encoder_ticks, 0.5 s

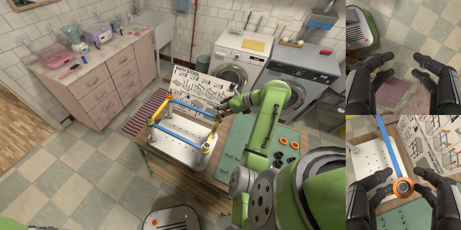R joints 33 -27 88 61 79 -129 84, 513 -320 281, 49 31 -81, 53 -85 0, 37, tips 19 -27 146, 18 26 147, -18 27 146, -18 -27 147. L joints 78 -25 86 47 53 -139 -130, 163 585 162, 0 0 -100, 26 97 0, 34, tips 18 25 146, 18 -25 146, -18 -25 147, -18 25 147. Torso joints 807. Base. Head -9 52. Camera 106 -12 807, 61 -10 -79, -17 -99 0
2425,1744,3050,2737,2952,579,3009,37,19,-27,146,18,26,147,-18,27,146,-18,-27,147,2935,1765,3028,2585,2649,469,570,34,18,25,146,18,-25,146,-18,-25,147,-18,25,147,807,0,0,2048,1940,2640

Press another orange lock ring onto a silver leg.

2425,1739,3037,2745,2942,593,2995,37,18,-26,147,18,27,147,-18,24,146,-18,-23,146,2935,1765,3027,2585,2648,470,570,35,18,25,147,18,-25,147,-18,-25,147,-18,25,147,808,0,0,2048,1940,2640
